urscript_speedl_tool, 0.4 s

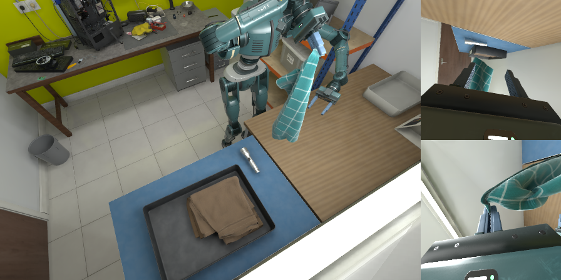R 346 402 596, 38 49 -79, -22 87 44, 3. L 539 828 718, -63 43 -65, 68 -10 -73, 66. Base. Camera 1021, -4 84 54, 100 4 0

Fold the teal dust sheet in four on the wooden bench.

speedl(in_tool([0.020, -0.035, 0.032, 0.03, 0.00, 0.00]), a=5) # right
rq_move(250) # right
speedl(in_tool([0.025, 0.002, 0.042, 0.07, -0.31, -0.20]), a=5) # left
rq_move(101) # left
set_base([0.000, 0.000, 0.000])
